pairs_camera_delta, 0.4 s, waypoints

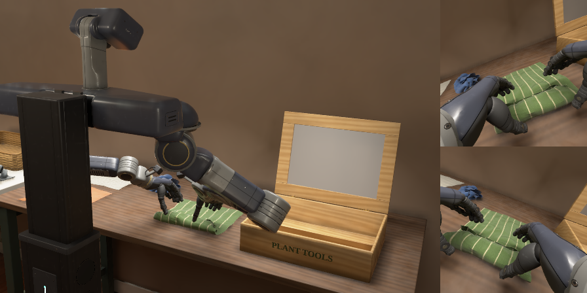R -67 236 1654, -28 80 52, 46 -37 81, 85, tips 15 -1 126, 21 98 126, 4 99 125, -13 95 121, -28 97 106. L -177 219 1709, 38 90 20, -46 37 -81, 82, tips 15 2 124, 21 -97 126, 4 -93 126, -12 -94 121, -28 -96 107. Base. Camera 1538, 2 -97 -25

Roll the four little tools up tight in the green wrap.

R: position x=-4 y=+33 z=+14 rotation rx=-0.7 ry=-0.2 rz=+0.4 grip=-7 thumb thumb_x=+0 thumb_y=+2 thumb_z=-1 index index_x=+0 index_y=-5 index_z=+0 middle middle_x=+0 middle_y=-6 middle_z=+0 ring ring_x=+0 ring_y=-1 ring_z=+0 little little_x=+0 little_y=-2 little_z=+0 | L: position x=+6 y=+34 z=+9 rotation rx=-1.1 ry=-0.1 rz=+0.4 grip=-7 thumb thumb_x=+0 thumb_y=-6 thumb_z=+0 index index_x=+0 index_y=+4 index_z=+0 middle middle_x=+0 middle_y=+1 middle_z=+0 ring ring_x=+0 ring_y=+1 ring_z=+0 little little_x=+0 little_y=+2 little_z=+1 | base forward=+0 left=+0 turn_left=+0.0
